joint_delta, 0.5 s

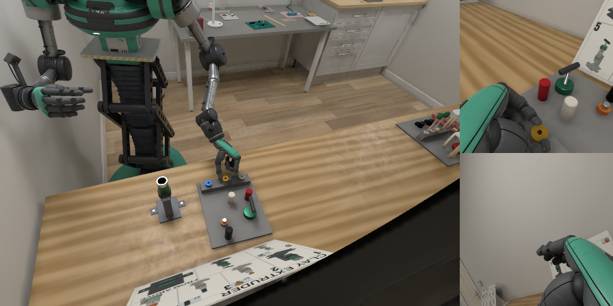R joints 10 5 -12 101 99 -56 -8, 433 48 353, -27 96 -6, 86 27 43, 96, tips 15 -12 123, 21 106 124, 4 106 125, -13 107 122, -28 104 102. L joints -11 32 -1 96 -14 -49 118, 466 443 52, 63 -13 -77, -18 -98 1, 9, tips 15 -29 124, 15 -63 125, 7 -44 67, -10 -40 59, -21 -40 53. Torso joints 386. Camera 995 408 737, -69 5 -73, 1 100 7

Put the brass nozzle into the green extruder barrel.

L490513516542526469480491t501492498i501507498m500499496r499498497l500499498
